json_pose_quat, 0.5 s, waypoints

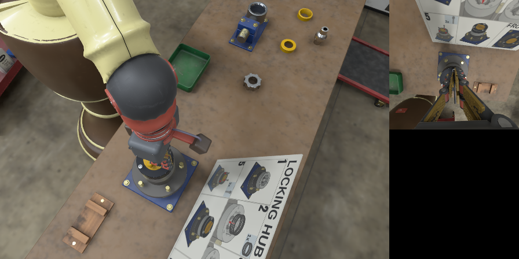R 513 -350 186, 0 -2 -100, 2 -100 2, 4. Camera 629 -487 726, -13 38 -91, 94 35 1
{"arm": {"position": [0.513, -0.350, 0.186], "rotation": [0.008, 1.000, 0.009, 0.000], "gripper": 0.004}}

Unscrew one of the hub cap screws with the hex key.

{"arm": {"position": [0.516, -0.356, 0.185], "rotation": [0.006, 0.860, 0.510, -0.002], "gripper": 0.000}}
